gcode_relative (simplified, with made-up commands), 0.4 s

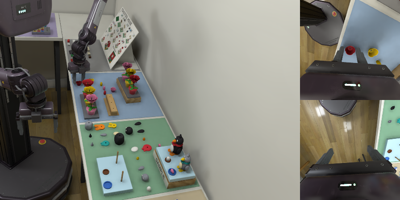R 389 -223 174, 0 0 -100, 71 71 0, 110. L 137 294 27, 0 -1 -100, 44 90 -1, 39. Base. Camera 1048 -773 975, -32 74 -59, 85 49 16

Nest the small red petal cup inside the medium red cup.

T2 G91 G1 X0.1 Y0.0 Z0.4 A-0.1 B0.2 C0.0 S29.8
